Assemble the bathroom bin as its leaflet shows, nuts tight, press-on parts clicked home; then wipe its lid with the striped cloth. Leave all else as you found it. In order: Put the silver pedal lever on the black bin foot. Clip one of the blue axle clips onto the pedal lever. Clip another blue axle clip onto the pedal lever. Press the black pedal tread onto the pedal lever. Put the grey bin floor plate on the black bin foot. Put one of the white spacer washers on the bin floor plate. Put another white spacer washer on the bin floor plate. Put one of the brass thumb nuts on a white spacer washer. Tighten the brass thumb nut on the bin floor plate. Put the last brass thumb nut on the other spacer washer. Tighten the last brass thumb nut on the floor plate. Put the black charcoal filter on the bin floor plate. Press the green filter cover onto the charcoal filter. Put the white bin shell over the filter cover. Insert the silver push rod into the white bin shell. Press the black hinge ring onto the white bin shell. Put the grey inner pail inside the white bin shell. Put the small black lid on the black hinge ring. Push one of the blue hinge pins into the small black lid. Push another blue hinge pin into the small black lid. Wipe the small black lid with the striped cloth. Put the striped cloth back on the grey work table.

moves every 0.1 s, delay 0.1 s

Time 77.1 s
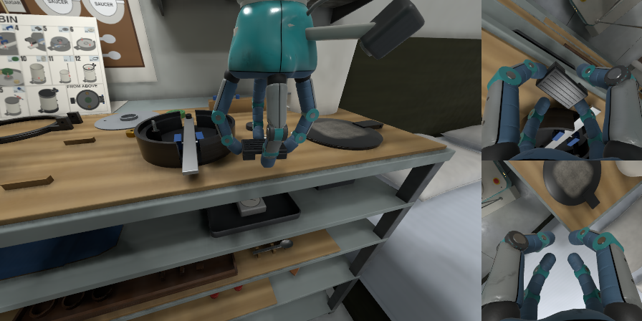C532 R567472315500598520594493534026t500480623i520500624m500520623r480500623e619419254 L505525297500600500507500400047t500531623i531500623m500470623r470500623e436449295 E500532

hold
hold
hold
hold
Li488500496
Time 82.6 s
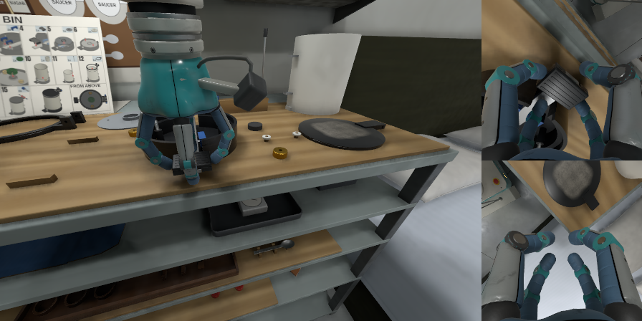C532 R567472315500598521594493534026t500480623i520500624m500520623r480500623e619419254 L481533301497599511524511404055t500535623i531500622m500466623r468500622e418448294 E500532

L500493500t500495500i499500500m500504500r501500500
L500491499t500487500i501500501m500512500r499500501
L499491499i501500501
L499493499499500500500t500498498i494500499m500504498r506500499
Lt500486493i472500490m500522490r529500490
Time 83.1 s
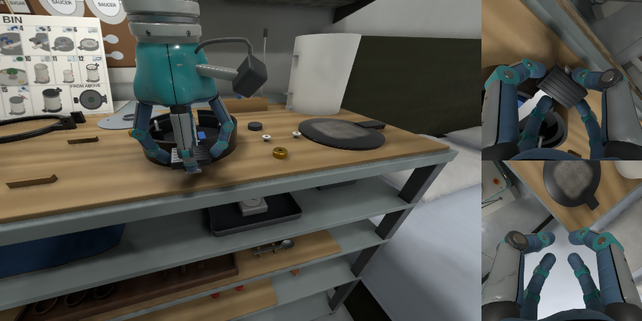C532 R567472315500598521594493534026t500480623i520500624m500520623r480500623e619419254 L481529301497599510524511403034t500524623i531500623m500476623r468500623e417447293 E500532

L500498500499499500500t500474484i457500475m500536476r543500475
L500498500499499500500t500500502i501500502m500499503r499500502
L500498500499500499500t500504504i505500505m500496505r495500505
L499499499499500499500t500512507i515500509m500485508r486500509
L499500499t500507503i508500504r492500504
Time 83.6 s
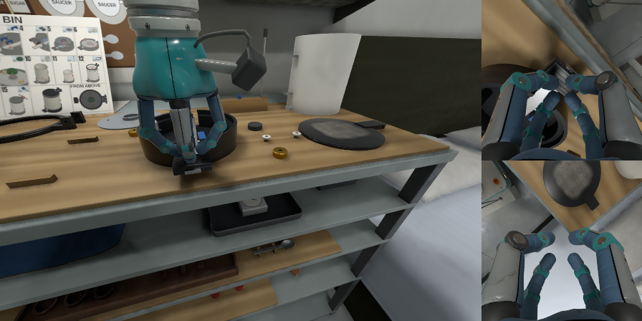C532 R567472315500598521594493534026t500480623i520500624m500520623r480500623e619419254 L481529301498600508525508403017t500517621i516500620m500486620r484500621e416447293 E500532

L500503499499499500500
L500507499
L500509499
L500510500
L500510500
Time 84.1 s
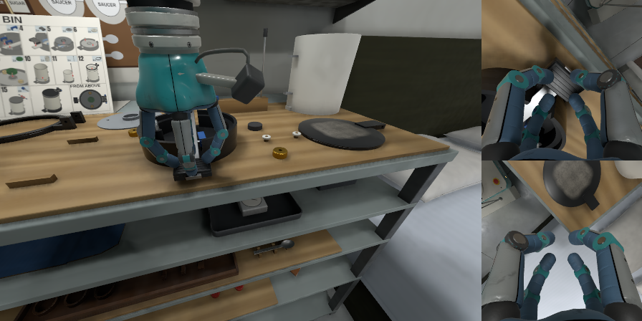C532 R567472315500598521594493534026t500480623i520500624m500520623r480500623e619419254 L481533301498600507525507404030t500522623i521500623m500478623r479500623e416450294 E500532

L500509499
L499511499i501500501
L499512499
L499513499i502500502r501500502
hold
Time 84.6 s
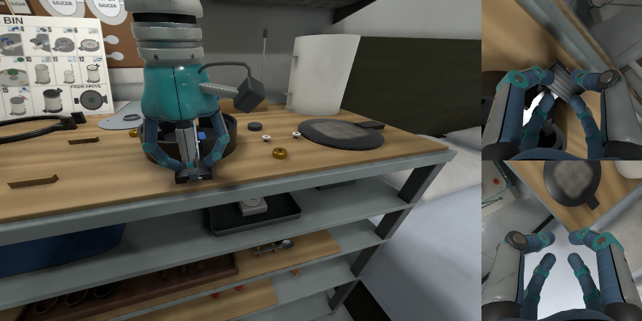C532 R567472315500598521594493534026t500480623i520500624m500520623r480500623e619419255 L481534302498600509525509404030t500522623i520500621m500478623r477500621e417450295 E500532

Li503500503
R500499501 Lr502500503
Li504500503
Lt500504500i509500503m500495500r497500503
Li510500503r496500503
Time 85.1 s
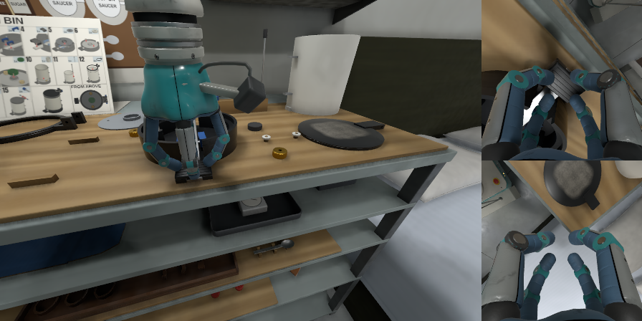C532 R567472315500598521594493534026t500480623i520500624m500520623r480500623e619419255 L481534302498600509525509404032t500523623i521500622m500477623r478500622e417450295 E500532

L499512499i511500503r495500503
L499510499i512500504r494500504
L499508499i513500504r493500504
L499507499i514500504r492500504
L500505499i515500505r491500505
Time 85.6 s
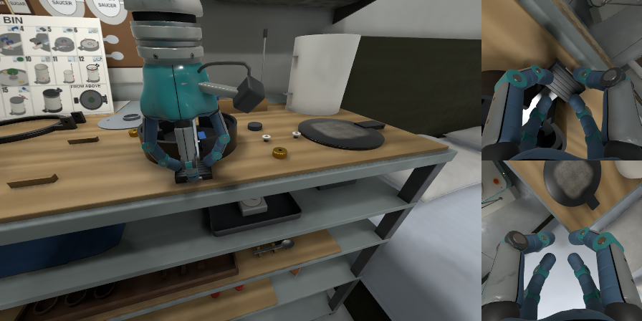C532 R567472315500598521594493534026t500480623i520500624m500520623r480500623e619419254 L481534302498600508525509404039t500526623i522500621m500474623r478500622e417450295 E500532

Li516500505r490500505
L499504499i515500504r489500504
L499501499i515500504r488500504e500499500
L499496500t500504500i518500502m500497500r484500503e499496499
L497485504499497500500t500508500m500493501r479500502e496492497
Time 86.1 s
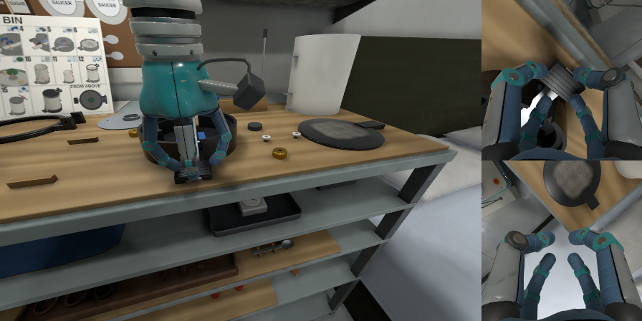C532 R567472315500598521594493534026t500480623i520500624m500520623r480500623e619419254 L481533301498600507525508404040t500527623i536500626m500473623r472500625e417449294 E500532

L494475509499494499500i500500498r483500500e491487494
L488472517499490499500i495500498m500495500r499500498
L481474524499487499500i494500498r506500498
L472481529499485499500r507500498
L464488531499484499500
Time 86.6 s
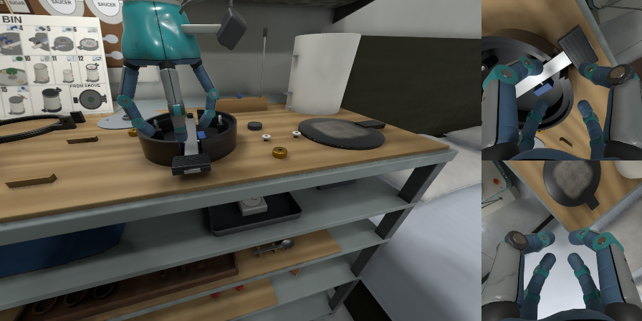C532 R567472315500598521594493534026t500480623i520500624m500520623r480500623e619419254 L473520312498600505544505410054t500534623i535500623m500466623r464500624e408444290 E500532

L460491532499484499500
L460492531499486499500
L460496532499486499500r501500500
L461500533499487499500
L462502534499488500500e491507498
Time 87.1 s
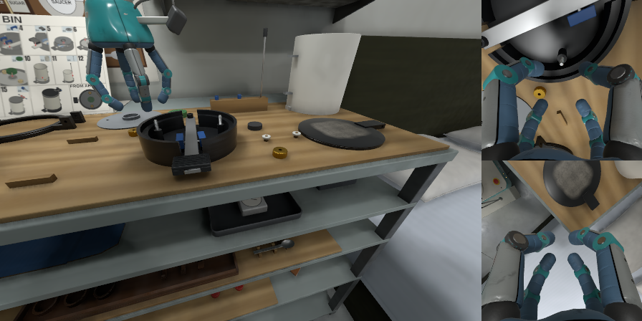C532 R567472315500598521594493534026t500480623i520500624m500520623r480500623e619419254 L451518330500600503567502426054t500534623i534500623m500466623r466500623e396446286 E500532

R500499499 L461504535499488500500e494509500
L462504535499488500500e498510502
L462505534499489500500
L464505533499489500500
L468504529499490499500
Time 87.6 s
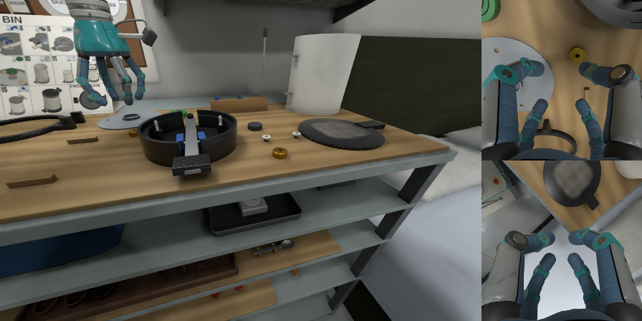C532 R567472315500598521594493534026t500480623i520500624m500520623r480500623e619419254 L430521349500600500582500442054t500534623i534500623m500466623r466500623e395453287 E500532

L476502522500493500500
L485501513500495500500
L494500505
hold
L500498499
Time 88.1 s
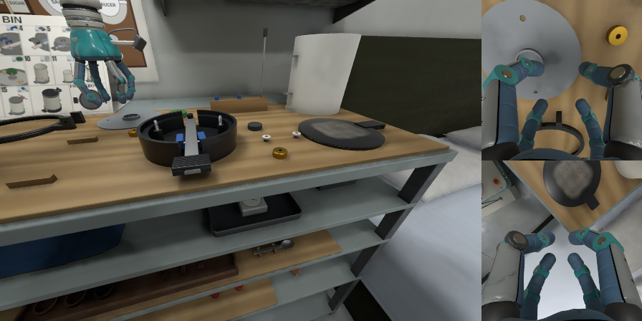C532 R567472315500598521594493534026t500480623i520500624m500520623r480500623e619419254 L423523356500600499586499449054t500534623i534500623m500466623r466500623e397456289 E500532

hold
hold
hold
B504500500
B512500500
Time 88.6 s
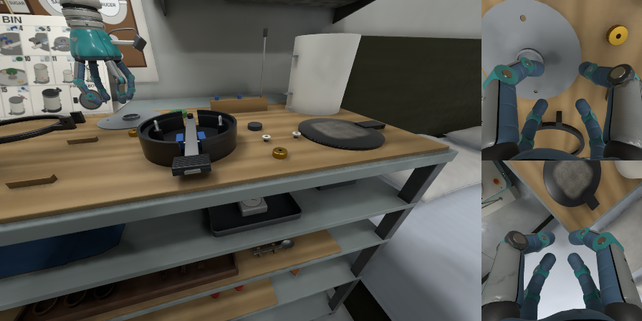C532 R567472315500598521594493534026t500480623i520500624m500520623r480500623e619419255 L423522356500600499586499449054t500534623i534500623m500466623r466500623e397456290 E500532

L500500501 B518500500
B516500500
hold
L500496496501500500500
hold
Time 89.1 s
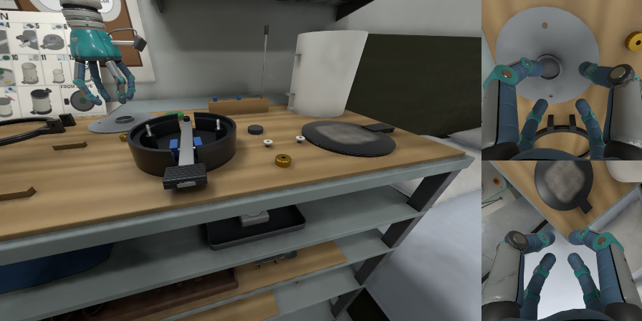C532 R567472315500598521594493534026t500480623i520500624m500520623r480500623e619419254 L422522356500600500586500449054t500534623i534500623m500466623r466500623e397456289 E500532

hold
hold
hold
L500497497
hold
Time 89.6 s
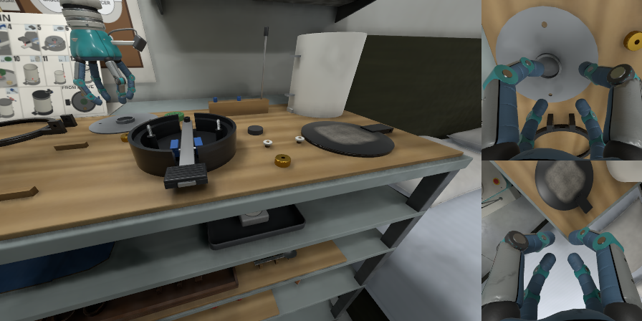C532 R567472315500598521594493534026t500480623i520500624m500520623r480500623e619419254 L422523356500600500586500449054t500534623i534500623m500466623r466500623e397456289 E500532

hold
hold
L496505504
L491511509
L489515511
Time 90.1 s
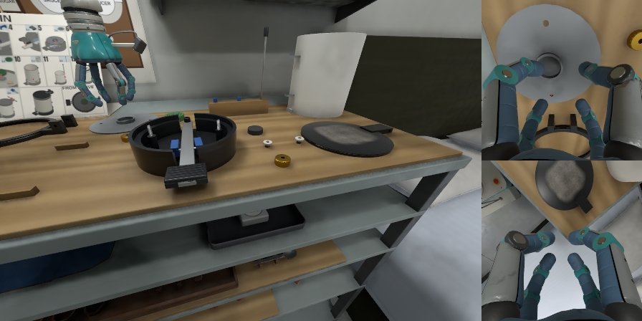C532 R567472315500598521594493534026t500480623i520500624m500520623r480500623e619419254 L421525358500600500586500449054t500534623i534500623m500466623r466500623e398459290 E500532

L491513510
L495507506
hold
hold
hold
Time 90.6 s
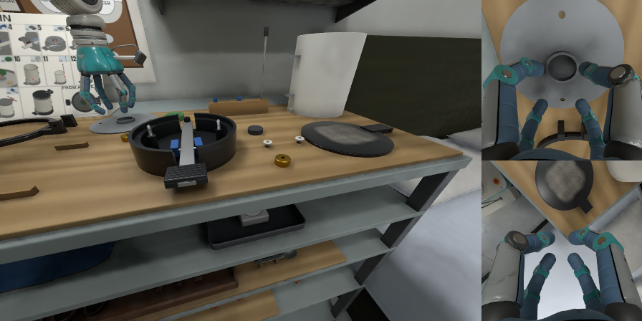C532 R567472315500598521594493534026t500480623i520500624m500520623r480500623e619419254 L418529361500600500586500449054t500534623i534500623m500466623r466500623e401462292 E500532

L502503499501499500500
L504508500
L506513500
L506515500500499500500
L504513499
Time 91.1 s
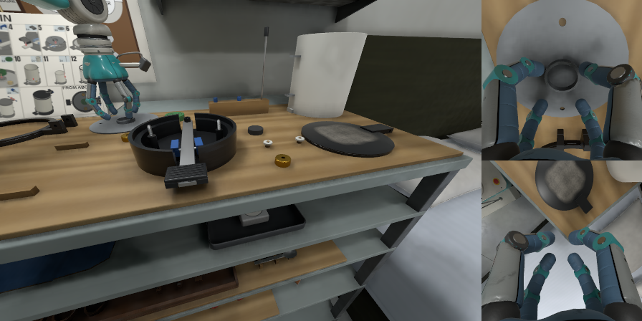C532 R567472315500598521594493534026t500480623i520500624m500520623r480500623e619419254 L420535361500600500587500450054t500534623i534500623m500466623r466500623e402465292 E500532

L501507499
L500502499
hold
L501501500
Lt500495500i495500500m500505500r505500500
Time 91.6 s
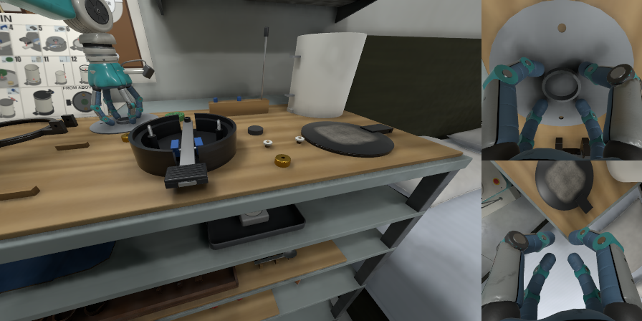C532 R567472315500598521594493534026t500480623i520500624m500520623r480500623e619419254 L421537361500600500587500450054t500534623i534500623m500466623r466500623e403466293 E500532

Lr505500500
Lt500495500i495500500
Lt500495500i495500500m500504500r505500500
Lt500495500i495500500m500504500
Lt500500499i495500500m500504500r504500500
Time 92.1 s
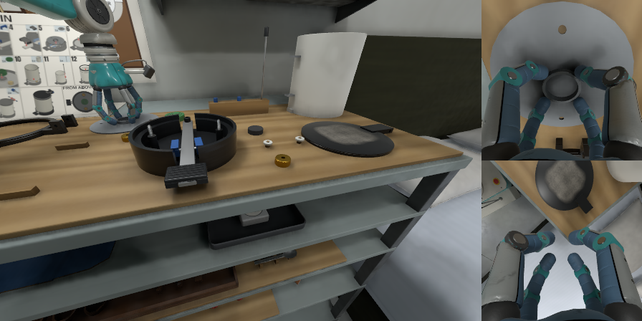C532 R567472315500598521594493534026t500480623i520500624m500520623r480500623e619419254 L421536361500600500587500450042t500527624i528500623m500472623r472500623e403466293 E500532

Lt500501500i501500500m500499500r504500500
Lt500495499i495500499m500505499r505500499
Lt500488496i486500494m500514495r513500495
Lt500483493i477500490m500522491r521500491
Lt500483493i476500490m500523490r523500490
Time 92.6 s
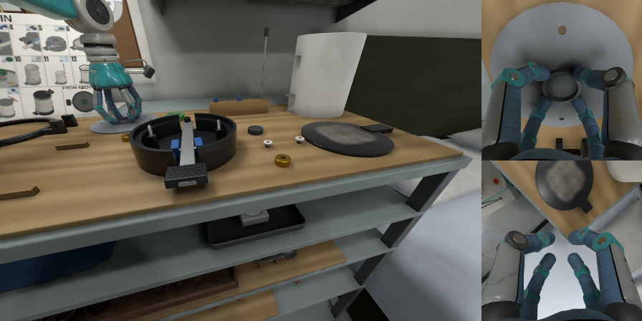C532 R567472315500598521594493534026t500480623i520500624m500520623r480500623e619419254 L421537361500600500587500450038t500526623i526500623m500474622r474500622e403466293 E500532

Li477500490m500522490r522500490
Li478500490
hold
hold
L499496499
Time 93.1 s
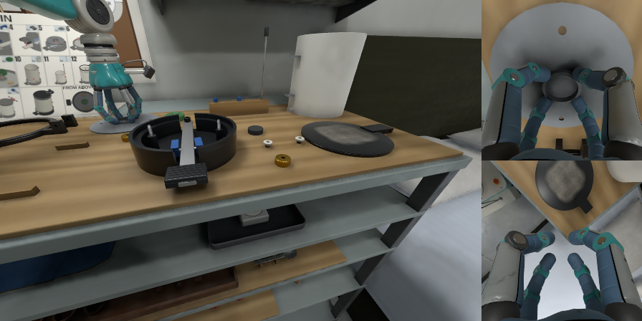C532 R567472315500598521594493534026t500480623i520500624m500520623r480500623e619419254 L421537361500600500587500450038t500526623i526500623m500474622r474500622e403467293 E500532

L501490497
L509481493
L518474487
L527471479
L535472474
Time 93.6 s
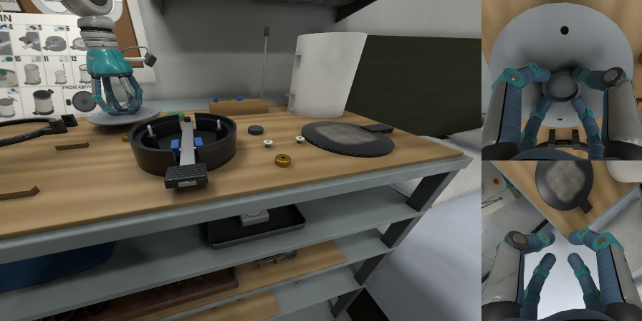C532 R567472315500598521594493534026t500480623i520500624m500520623r480500623e619419254 L428527356500600500587500450038t500525623i526500623m500474622r474500622e400459291 E500532

L541476472
L543480471
L545484471e511481500
L546487471500499500500
L545491470
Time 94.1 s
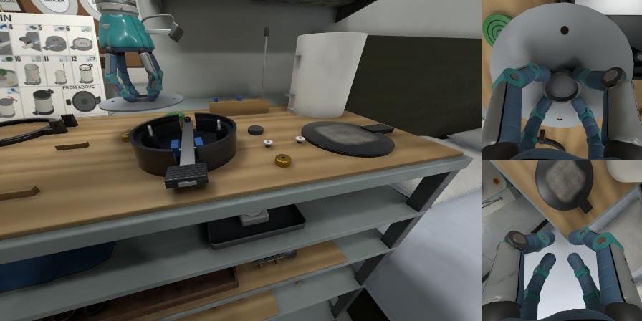C532 R567472315500598521594493534026t500480623i520500624m500520623r480500623e619419254 L452518341500600501587500451038t500525623i526500623m500474622r474500622e403448290 E500532

L543495469
L538503468
L533509469
L523509475
L514507483
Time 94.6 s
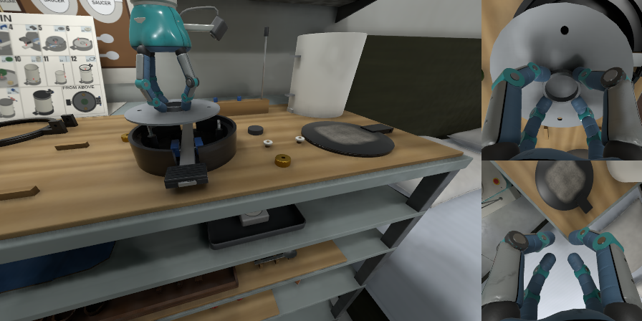C532 R567472315500598521594493534026t500480623i520500624m500520623r480500623e619419254 L471520325500600500587500451038t500525623i526500623m500474622r474500622e411446292 E500532

L506503492
hold
hold
hold
L500499499
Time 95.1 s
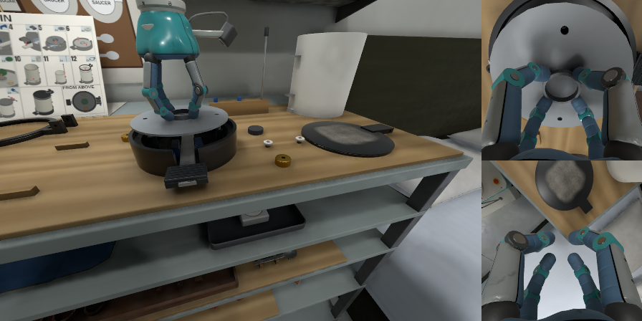C532 R567472315500598521594493534026t500480623i520500624m500520623r480500623e619419254 L473521324500600500587500451038t500525623i526500623m500474622r474500622e411446292 E500532

L501499499500499499500
L501500499500498499500
L502502499
L501505499500499500500
L501508500
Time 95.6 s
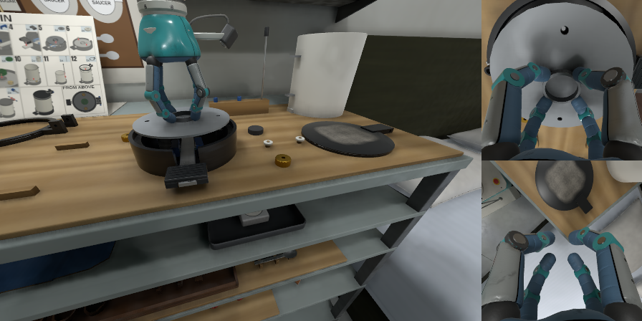C532 R567472315500598521594493534026t500480623i520500624m500520623r480500623e619419254 L473523324501600500588499453038t500525623i526500623m500474622r474500622e412447292 E500532

L500509500500499500500i478499490r521499491
L500509499
L500507499
L500504499
hold
